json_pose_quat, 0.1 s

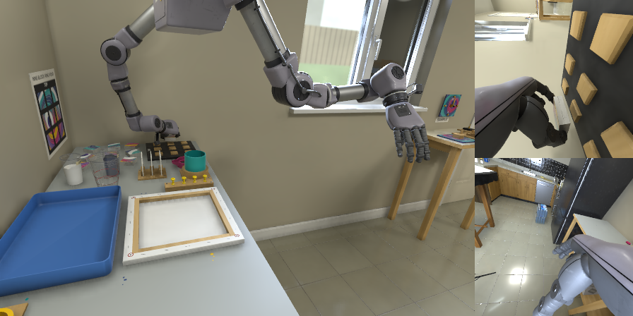R 557 -412 251, 28 -10 -95, -47 -88 -5, 96, tips 15 -12 123, 26 105 124, 5 106 125, -16 106 122, -40 102 103. L -1 472 62, -2 82 -57, -99 -9 -10, 33, tips 15 -14 124, 23 -79 126, 5 -45 63, -12 -43 55, -28 -40 51. Base. Camera -204 -852 474, 39 84 -37, 92 -39 6
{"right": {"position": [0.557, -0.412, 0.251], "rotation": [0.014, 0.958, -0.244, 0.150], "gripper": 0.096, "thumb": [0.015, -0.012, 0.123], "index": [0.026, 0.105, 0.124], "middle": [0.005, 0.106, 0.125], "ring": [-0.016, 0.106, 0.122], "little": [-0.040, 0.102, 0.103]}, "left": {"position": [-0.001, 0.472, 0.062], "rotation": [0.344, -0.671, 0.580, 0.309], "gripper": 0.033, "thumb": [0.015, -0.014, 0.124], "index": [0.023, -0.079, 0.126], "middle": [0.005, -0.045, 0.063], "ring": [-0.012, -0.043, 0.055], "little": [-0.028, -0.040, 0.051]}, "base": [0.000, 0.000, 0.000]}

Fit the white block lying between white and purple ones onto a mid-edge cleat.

{"left": {"position": [0.006, 0.477, 0.057], "rotation": [0.353, -0.649, 0.607, 0.293], "gripper": 0.017, "thumb": [0.017, -0.029, 0.122], "index": [0.022, -0.064, 0.124], "ring": [-0.012, -0.042, 0.056], "little": [-0.027, -0.040, 0.051]}}
